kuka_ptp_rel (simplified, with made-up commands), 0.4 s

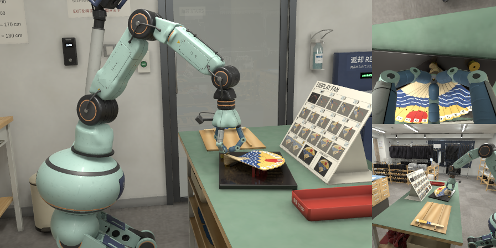R joints 34 20 97 8 53 -91, 403 -273 68, 0 0 -100, 61 79 0, 12, tips 0 -14 132, 12 7 133, -12 7 133. Torso joints 163. Base. Camera 110 -1499 452, 12 97 -22, 99 -13 -3

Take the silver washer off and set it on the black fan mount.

PTP_REL {A1 0.21, A2 -1.25, A3 -0.83, A4 -0.16, A5 2.05, A6 -0.38}
GRIP(0.0)
